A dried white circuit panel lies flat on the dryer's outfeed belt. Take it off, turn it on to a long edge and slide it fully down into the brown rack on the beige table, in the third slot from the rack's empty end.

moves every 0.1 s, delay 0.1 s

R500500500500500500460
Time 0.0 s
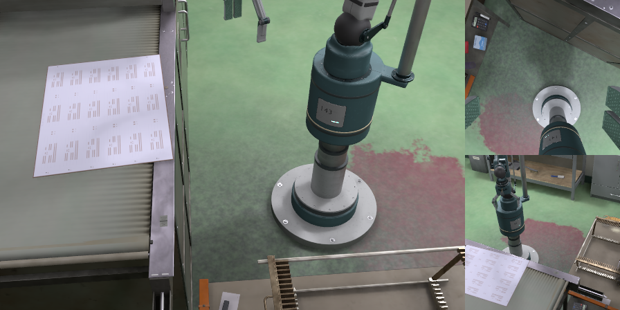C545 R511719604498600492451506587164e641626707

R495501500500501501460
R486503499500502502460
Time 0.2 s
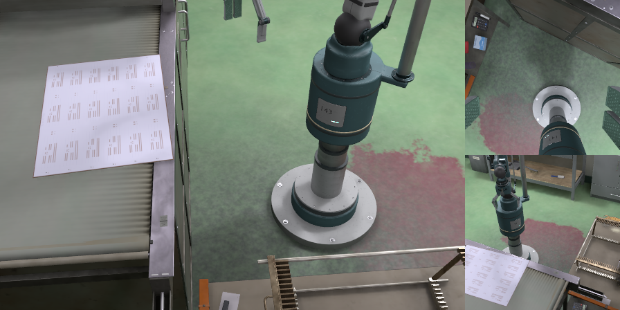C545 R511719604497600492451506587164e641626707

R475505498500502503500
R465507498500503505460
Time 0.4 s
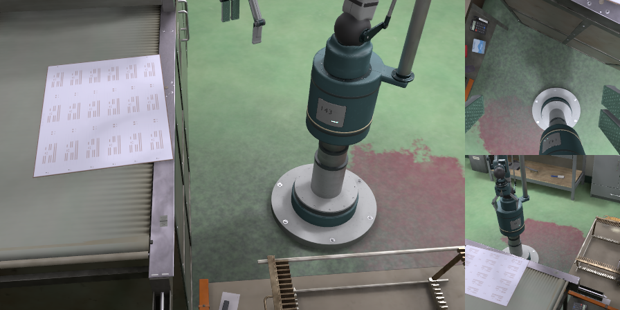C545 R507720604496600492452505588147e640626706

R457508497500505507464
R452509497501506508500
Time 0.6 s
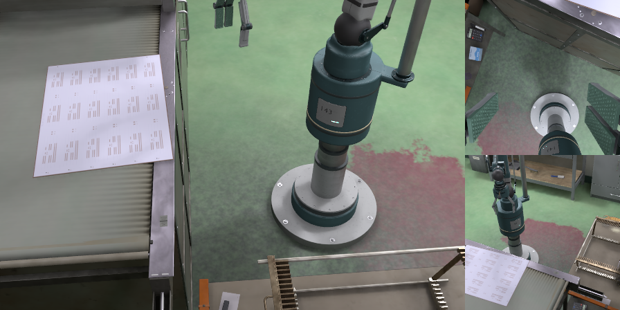C545 R499722603492599492454504589124e636625703

R450510497501506509500
R449510497500506509500
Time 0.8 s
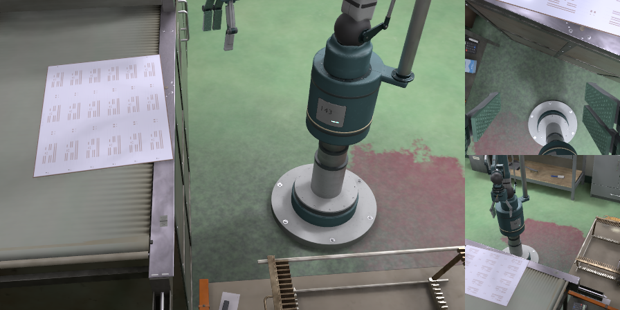C545 R488724602487599493458501591110e631623698

R449510497500506509500
R449509497500505509500
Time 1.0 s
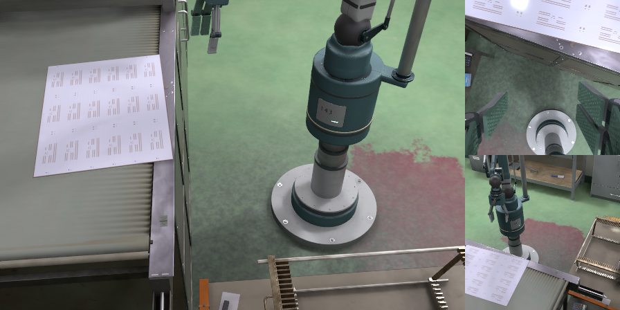C545 R480726602483598494462499592101e625623694

R449510497501506510500
R449510497501506510500
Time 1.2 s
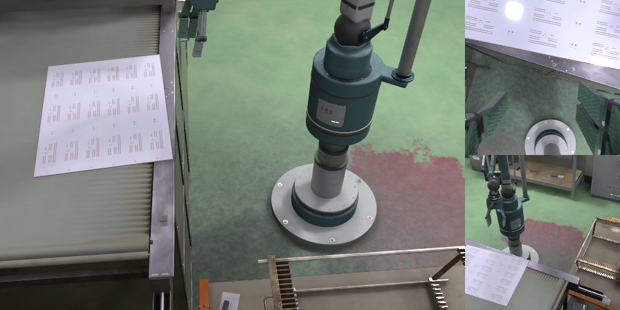C545 R469728601478597494465497594101e619622690

R449511496500506510500
R449511497500506510500
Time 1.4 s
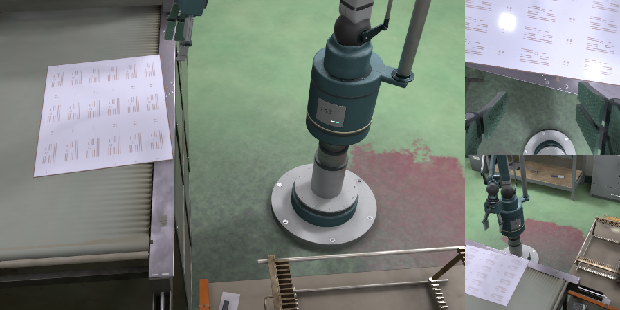C545 R455731600470595497471494596100e612622686

R449511497500506510500
R450511497500506510500
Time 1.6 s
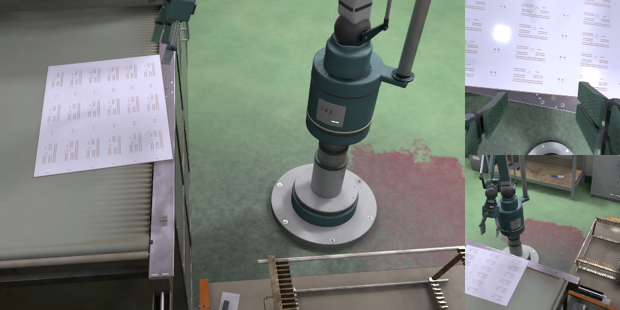C545 R443734599464593498476493597101e606623682

R450512497500506510500
R450513496501506510500
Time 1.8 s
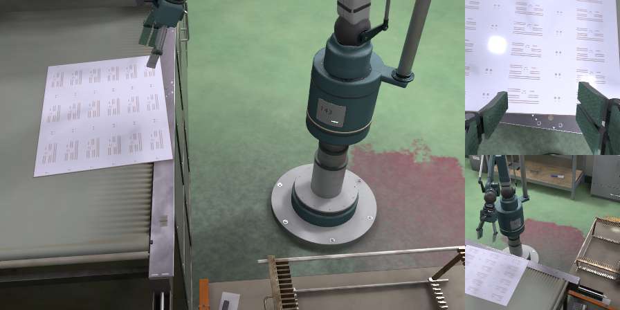C545 R435736599460592499479492598100e599623678

R449513497501506510500
R450514497500506510500
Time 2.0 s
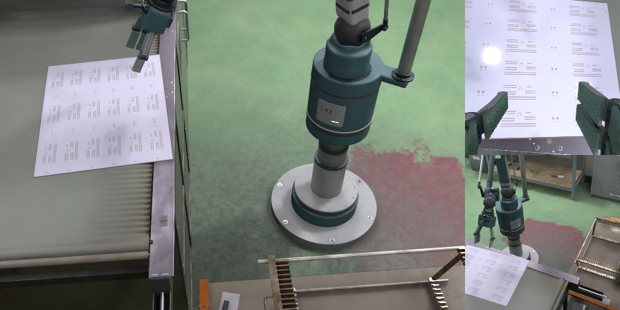C545 R424739598454589502484490598101e591625674

R451515497500506510500
R451516496500506510500
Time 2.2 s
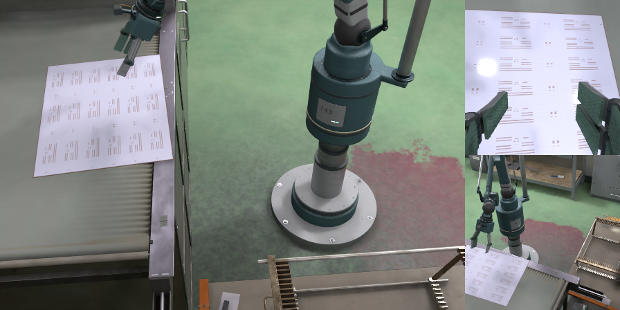C545 R410743597448585505491489599101e584626670

R451518496500507510500
R452519497500507510500
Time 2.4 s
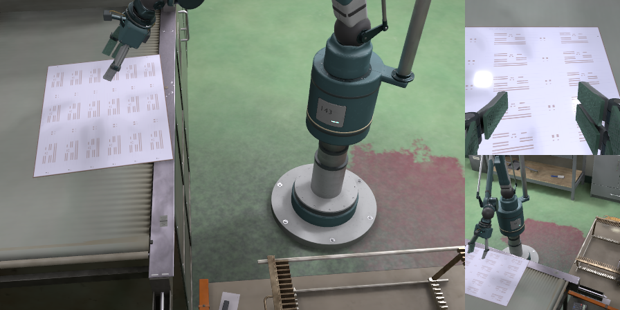C545 R402746596444582507495489599101e576629665

R457519497500506510500
R464518498500505509500
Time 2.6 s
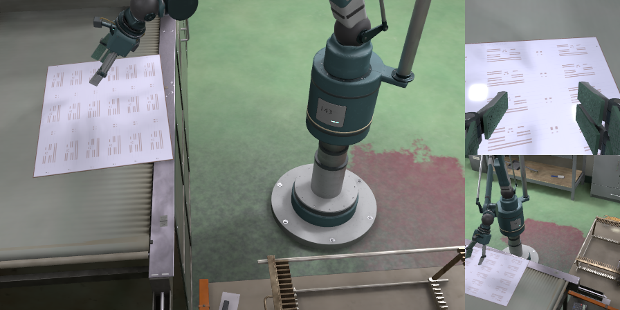C545 R391750596439579510501489599100e568632661

R473515498501504507500
R481511498501503505500
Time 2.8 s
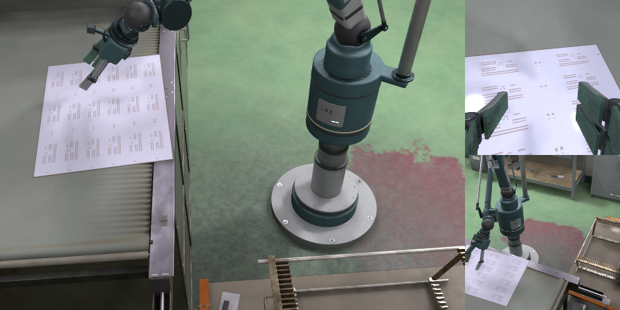C545 R382755595434574513507489599100e561635657

R490506498500502504500
hold
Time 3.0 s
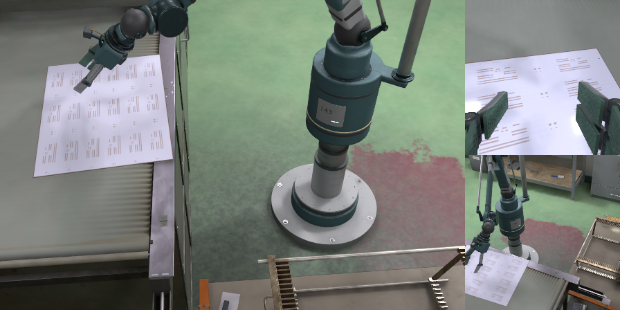C545 R378757595432572515509488599101e557638655

hold
R500500500
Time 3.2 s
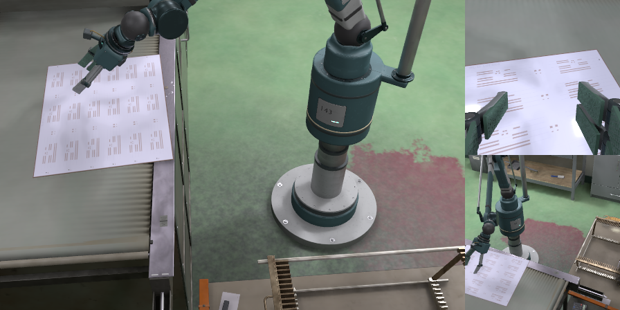C545 R378757595431571515510489599101e556638655

hold
R497502499
R494506498
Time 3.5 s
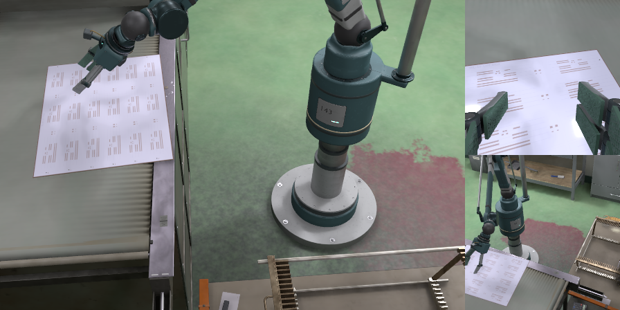C545 R378757595431571515510489599101e556638655

R490513497
R489518496
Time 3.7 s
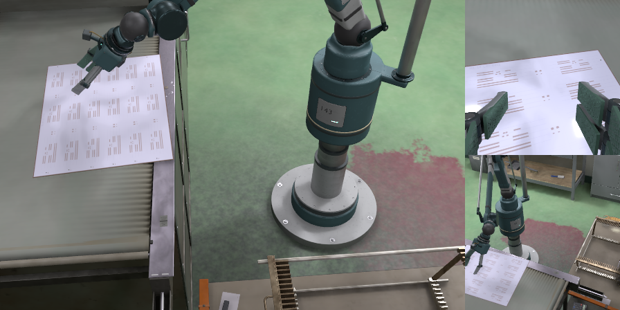C545 R376758594431571515510489599100e555639654

R490523496
R493524498
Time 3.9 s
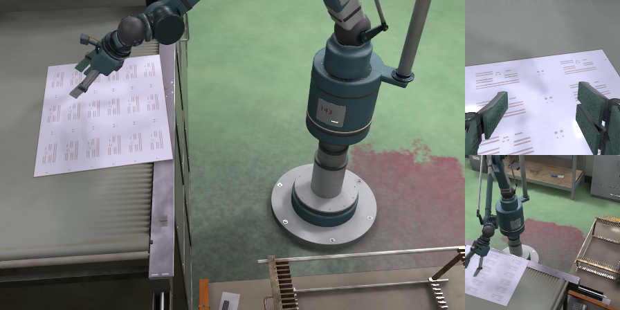C545 R374762593431571515510489599100e552641652

R496521499
R498517499
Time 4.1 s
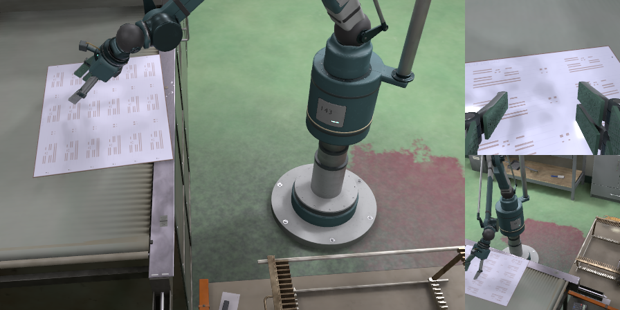C545 R372768593431571515510489599100e548643650

R500510500500499499500
R500507500
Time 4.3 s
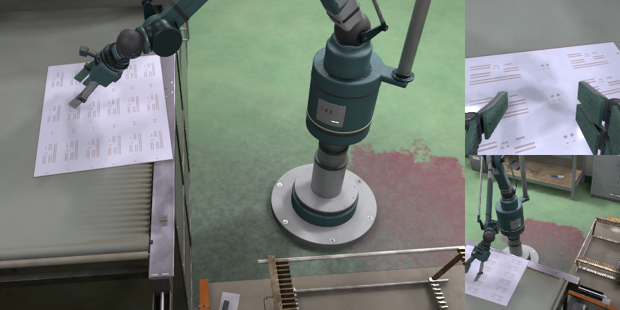C545 R372772593431571515510489599101e547644649

R500503500
hold
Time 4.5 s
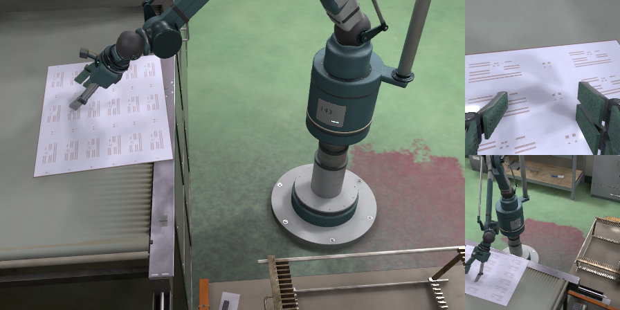C545 R372773593431571514509489599100e546645649

hold
R506503501500501500500
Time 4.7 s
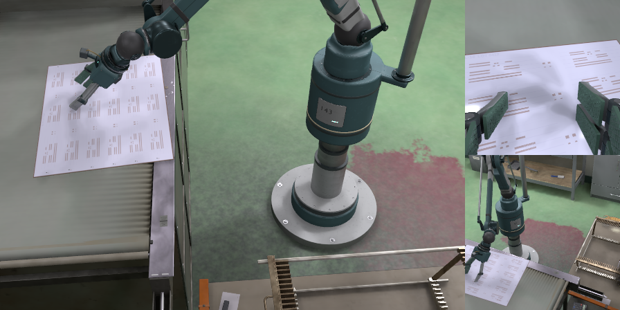C545 R372773593431571514509489599101e546645649

R513503503
R523503505500502500500
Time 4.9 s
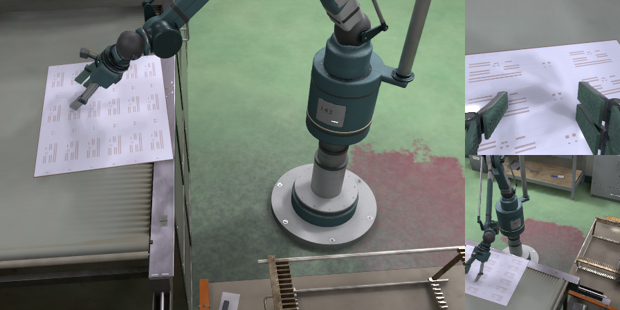C545 R373773593431571515510489599101e547644649

R530503506500504499500
R539503507500505499500
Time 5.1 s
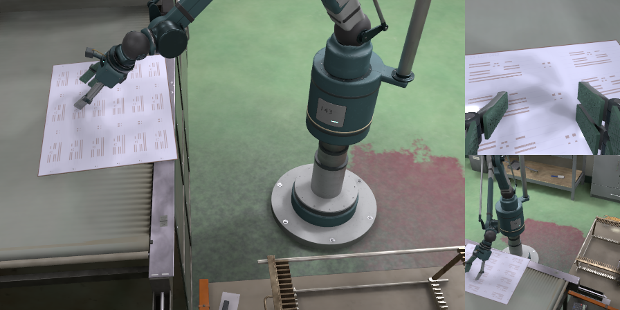C545 R376773594431570515510489599100e550642650

R543503509500506499500
R541503509500506498500
